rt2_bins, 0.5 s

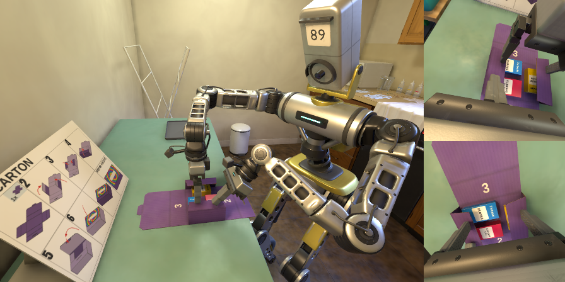R 498 -127 67, 1 2 -100, -41 -91 -2, 110. L 475 -37 69, 59 -26 -76, -41 -91 0, 0. Base. Camera 777 364 526, -51 -74 -44, -83 56 3

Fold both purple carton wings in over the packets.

0 128 128 128 125 129 128 0 128 129 128 128 128 128 255 128 128 128
